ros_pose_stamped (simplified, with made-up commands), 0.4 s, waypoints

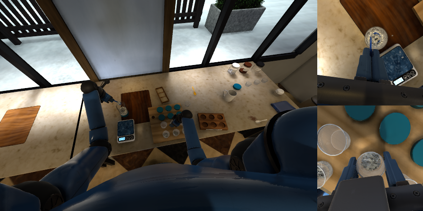R 462 -199 47, 24 24 -94, 71 -71 0, 51. L 624 231 258, 30 -17 -94, -71 -70 -10, 6. Base. Head -10 57. Camera 99 -13 922, 53 -10 -84, -18 -98 0
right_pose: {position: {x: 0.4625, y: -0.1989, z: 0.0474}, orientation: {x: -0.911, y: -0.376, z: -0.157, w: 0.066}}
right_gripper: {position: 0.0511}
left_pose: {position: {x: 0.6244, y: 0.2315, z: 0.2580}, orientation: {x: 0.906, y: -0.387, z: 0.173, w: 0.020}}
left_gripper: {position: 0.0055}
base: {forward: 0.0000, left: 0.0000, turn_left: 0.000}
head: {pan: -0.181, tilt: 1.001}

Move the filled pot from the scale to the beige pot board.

right_pose: {position: {x: 0.4617, y: -0.1988, z: 0.0471}, orientation: {x: -0.911, y: -0.376, z: -0.157, w: 0.066}}
right_gripper: {position: 0.0661}
left_pose: {position: {x: 0.6244, y: 0.2314, z: 0.2577}, orientation: {x: 0.906, y: -0.387, z: 0.173, w: 0.020}}
left_gripper: {position: 0.0000}
head: {pan: -0.181, tilt: 1.000}
